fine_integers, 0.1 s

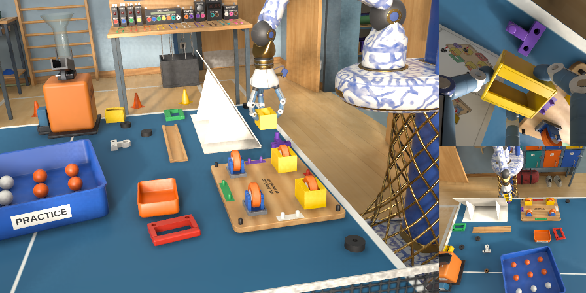R 485 59 118, -1 -1 -100, 0 100 -1, 56, tips 0 -34 146, 32 18 146, -32 18 146. Base. Camera 828 1406 566, -13 -92 -37, -99 16 -5
48472,5879,11784,56,-31307,167,5573,0,-3399,14607,3214,1821,14613,-3197,1795,14630,0,0,0

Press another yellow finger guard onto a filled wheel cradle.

51199,10750,12974,40,-31366,71,4101,0,-1575,13986,865,511,13719,-678,360,13581,3,7,0
